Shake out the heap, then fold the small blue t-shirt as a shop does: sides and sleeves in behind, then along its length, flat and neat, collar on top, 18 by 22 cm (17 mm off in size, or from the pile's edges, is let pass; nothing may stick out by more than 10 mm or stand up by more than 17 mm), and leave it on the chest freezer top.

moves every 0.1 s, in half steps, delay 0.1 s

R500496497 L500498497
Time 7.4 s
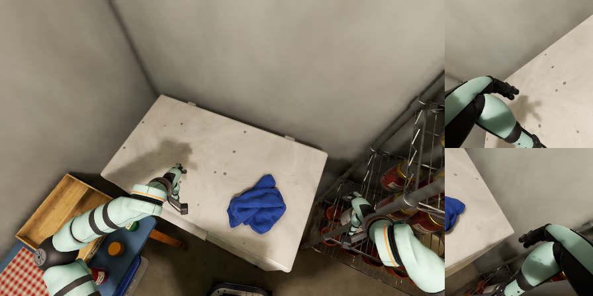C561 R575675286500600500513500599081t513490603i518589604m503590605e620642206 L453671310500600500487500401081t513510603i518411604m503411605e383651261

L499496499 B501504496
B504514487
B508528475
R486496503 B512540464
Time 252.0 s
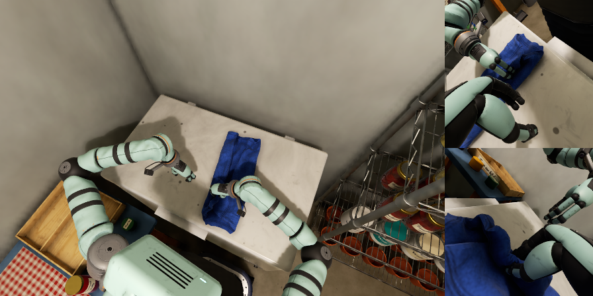C561 R475727319478597507407477529000t512529605i518542605m503542606e556706260 L443709333471595510410469532035t513484604i518437605m504436605e365666322

R499494499494500486500t500488500i500519501m501517500
R500494497495500485500t500486500i499518499m501515500
R501494496495500485500t500492500i499508499m500508500
R503494494495500485500i500502499m500503500
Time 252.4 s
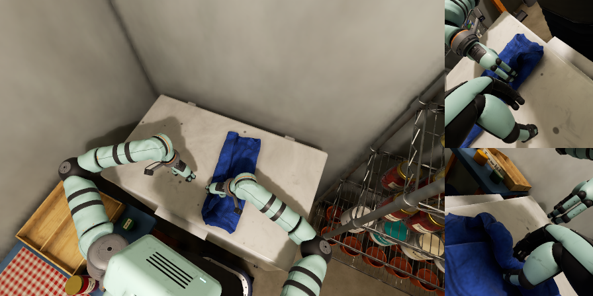C561 R475727319489599504405488530029t512519604i518561605m504560605e555701264 L443709333471595510410469532035t513484604i518437605m504436605e365666322

R503492494495500485500
R505492494495500485500
R505492494495500485500
R505494494495500487500t500501500
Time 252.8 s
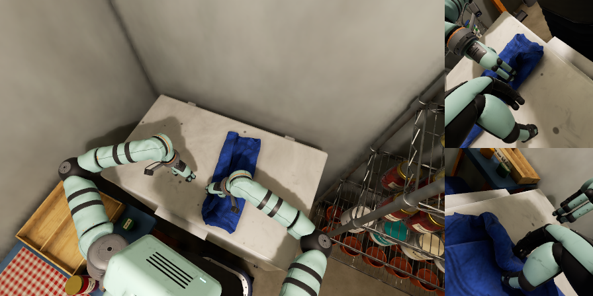C561 R476726318501600500405501530032t513517604i518561605m504561605e554694267 L443709333471595510410469532035t513484604i518437605m504436605e365666322

R504494496497500492500
hold
hold
hold
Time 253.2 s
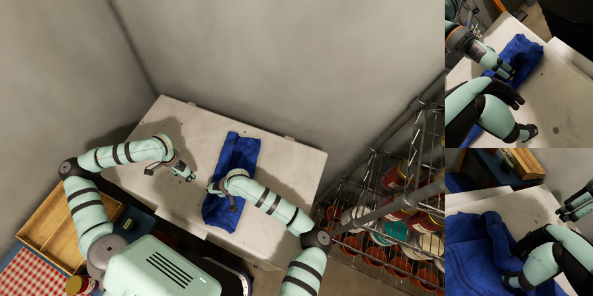C561 R477726318506600498405507530031t513518604i518561605m504561605e553691269 L443709333471595510410469532035t513484604i518437605m504436605e365666322

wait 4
R501484496 L501498496t500499500i500501500
R504468496499500499500 L504498493500500497500t500495500i500504500m500504500
R508458491 L508498488
R512454490500500497500 L509500484499500499500t500496500i500504500m500504500
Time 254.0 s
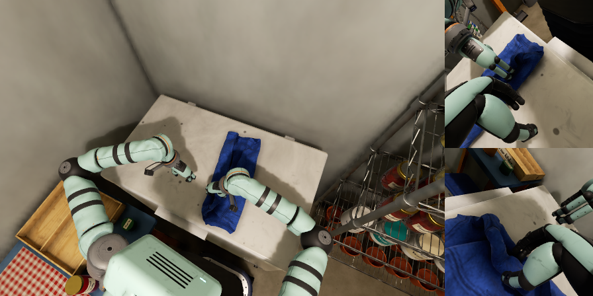C561 R477722318507600498405507530031t513518604i518561605m504561605e554689270 L443709332472595510410470532033t513483604i518438605m504437605e365666322

R517460485498502496500 L512500481497500497500t500496500i500504500m500504500
R521470481496502496500 L514498480496500496500i500504500m500504500
R526478478494502495500 L515498478496500496500t499496500i500504500m500504500
R532480472494502495500 L518498478496500496500t499496500i500504500m500504500
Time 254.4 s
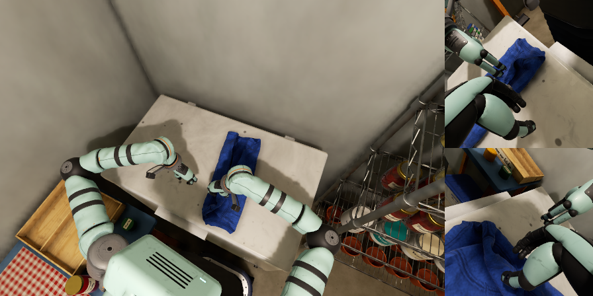C561 R481715315509599496405510531031t513518604i518561605m504561605e557682269 L446710329474596508409473533022t513478604i518443605m504443605e366667323

R539484465494502495500 L520498475496500496500t500496500i500504500m500504500
R543486460494502495500e532490472 L520498472496500496500t500496500i500504500m500504500
R548488455494502495500e536490468 L520498472496500496500t500496500i500504500m499504500
R551490452494502495500e538488462 L520498472t500496500i500505500m499504500
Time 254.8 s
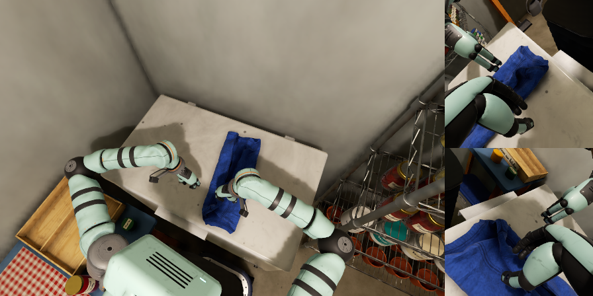C561 R489711308513599492406515532031t513518604i518561605m504561605e563678264 L450710324477597505409477533013t513473604i518448605m504447605e368669324

R544494459494502495500 L518498475497500497500t500496500m500504500
R533496468496502496500 L514496480t500497499i500502499m500501500
R518498481 Lt501491497i500505498m500502499
L501498496t500498499i500501500m500501500
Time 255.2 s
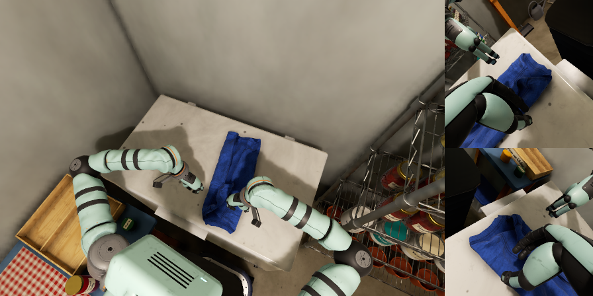C561 R499710300517598489408520533031t513518604i518561605m504561605e571675257 L454710319479598503408479534004t513469604i518453605m503452605e371670326

Lt500493498i500504499m500502499
Lt501489496i499508497m500504499
Lt502486494i499510496m500504498
Lt500505502i500498501m500499501
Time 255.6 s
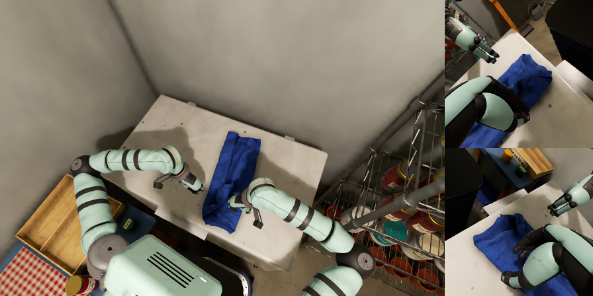C561 R499710299517598488408520533031t513518604i518561605m504561605e572675256 L454710319479598503408479534000t513463602i518456604m503454604e371670326

R497498497t500504500i500496500m500495500 L503496494499502499500
R494500497501500501500 L507498490
R490502496502500504500t500504500i500496500m500495500 L514500485498500496500t500503501
R487504496502500507500t500504500i500496500m500495500 L521500478497500494500
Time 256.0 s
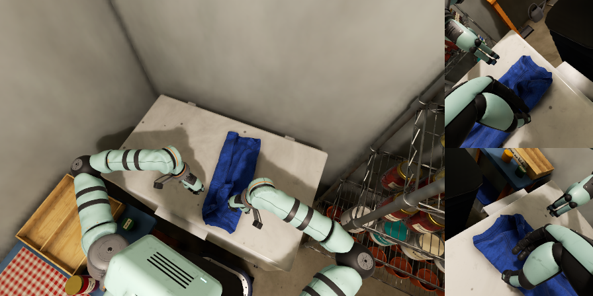C561 R499711299517598488408520533025t513520604i518558605m504558605e571675256 L455710318480598502408480535001t513467604i517454605m503453605e371670326

R484506496502500507500i500496500m500495500 L523502475496500493500
R484508496503500508500t500503500i500496500m500495500 L522506477496500493500
R486508495503500508500t500504500i500496500m500495500 L519508477497502492500
R487510493502500507500i500496500m500495500 L518508478497502492500
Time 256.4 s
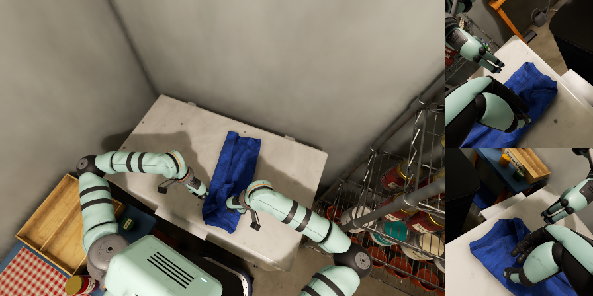C561 R495713299511599490407514533016t513524604i518554605m504552605e571679256 L460712314484599499408485535002t512468604i518454605m503453605e374673328

R486512495502500507500t500504500i500496500 L516510480496500493500
R487514496502500507500t500504500i500496500 L514512483497500494500
R489514495503500508500t500504500 L512512484498500493500
R490514493503500508500t500503499m500498499 L512512484497500492500
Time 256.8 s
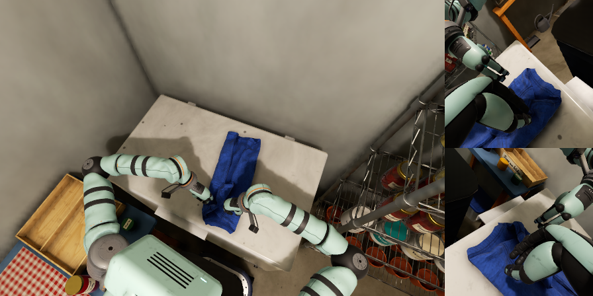C561 R492716298506599491406509533007t513529604i518549605m504547605e571684256 L464714310489599497407491536002t512468604i518454605m503453605e376677328

R490514493502500507500t500501500m500499500 L509514484496500493500
R490518493502500504500t500504499i499497499m500498499 L508518486497500494500
R490520493502500504500t501511496i499493497m500497498 L508522488498500496500
R491522495503500506500t500500501i500500501m500501500 L507526490498500496500
